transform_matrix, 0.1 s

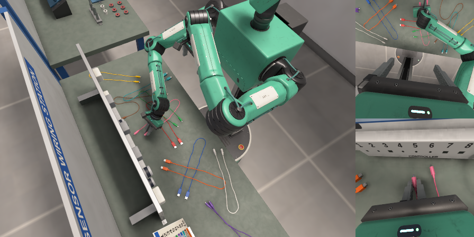R 608 -42 51, 55 15 -82, 25 -97 -1, 11. L 344 -50 492, 0 0 -100, 0 -100 0, 110. Base. Camera 754 497 1216, -26 -40 -88, -87 49 3
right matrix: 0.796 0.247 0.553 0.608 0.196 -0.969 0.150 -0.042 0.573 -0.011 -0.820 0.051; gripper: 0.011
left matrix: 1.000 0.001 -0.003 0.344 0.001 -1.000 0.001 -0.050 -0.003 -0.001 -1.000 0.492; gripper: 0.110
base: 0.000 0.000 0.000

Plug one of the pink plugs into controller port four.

right matrix: 0.812 0.118 0.571 0.599 0.094 -0.993 0.072 -0.017 0.576 -0.005 -0.818 0.068; gripper: 0.000
left matrix: 1.000 0.001 -0.001 0.344 0.001 -1.000 0.000 -0.049 -0.001 0.000 -1.000 0.492
